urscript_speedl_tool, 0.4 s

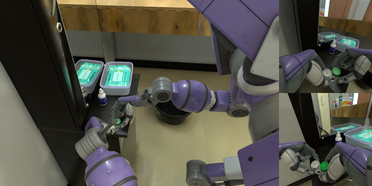R -99 645 536, -44 77 -47, -72 0 69, 22, tips 15 21 124, 15 73 126, 6 43 74, -10 40 66. L -127 646 507, 43 77 47, 74 0 -67, 15, tips 16 -26 125, 15 -67 126, 7 -44 65, -10 -42 58. Camera 661, -1 68 73, 100 2 0

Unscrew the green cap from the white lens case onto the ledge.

speedl(in_tool([0.001, -0.004, -0.002, -0.87, -0.01, 1.04]), a=5) # right
rq_move(211) # right
set_thumb([0.001, 0.015, 0.000]) # right
set_index([-0.001, -0.015, 0.000]) # right
set_middle([0.000, 0.000, 0.000]) # right
set_ring([0.000, 0.000, 0.000]) # right
speedl(in_tool([0.000, 0.000, 0.000, 0.00, 0.00, 0.00]), a=5) # left
rq_move(255) # left
set_thumb([-0.002, 0.002, -0.001]) # left
set_index([0.000, 0.000, 0.000]) # left
set_middle([0.000, 0.001, 0.003]) # left
set_ring([0.000, 0.000, 0.002]) # left
